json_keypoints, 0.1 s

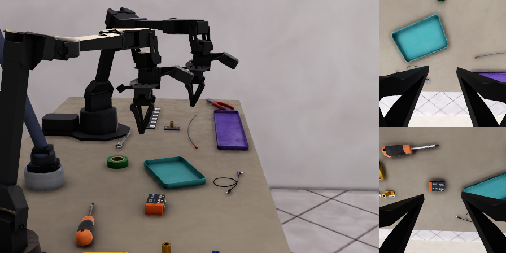R 272 -109 195, 0 -5 -100, -4 100 -5, 60. L 388 161 194, -5 2 -100, 2 100 2, 45. Camera 388 -1291 538, -1 96 -28, 100 1 2
{"right": {"points": [271.7, -103.6, 315.1, 273.6, -149.2, 197.1, 270.2, -69.3, 193.4]}, "left": {"points": [394.0, 158.1, 314.1, 388.7, 193.3, 195.0, 387.4, 128.8, 193.5]}}

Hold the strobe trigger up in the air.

{"right": {"points": [273.0, -106.9, 306.7, 278.2, -152.6, 188.8, 267.6, -73.4, 184.8]}, "left": {"points": [398.5, 155.2, 303.6, 398.2, 180.9, 184.2, 392.9, 135.7, 183.1]}}
